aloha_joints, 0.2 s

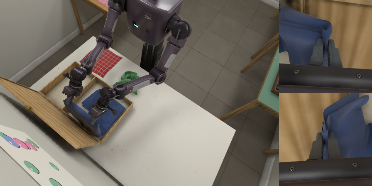R joints 35 -1 -20 74 9 -67 -78, 735 -105 275, 67 0 -74, -74 0 -67, 8. L joints 37 4 -25 73 -5 -67 -60, 735 102 275, 67 0 -75, 75 0 67, 8. Torso joints 861. Base. Camera 812 393 1208, -39 -18 -90, -58 81 9
[0.652, 0.077, -0.430, 1.282, -0.090, -1.172, -1.054, 0.07, 0.610, -0.013, -0.357, 1.288, 0.154, -1.170, -1.360, 0.07, 0.861, 0.000, 0.000, 0.000]

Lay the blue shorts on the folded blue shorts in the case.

[0.609, 0.091, -0.442, 1.315, -0.084, -1.169, -1.046, 0.07, 0.565, -0.004, -0.365, 1.319, 0.156, -1.163, -1.352, 0.05, 0.861, 0.000, 0.000, 0.000]
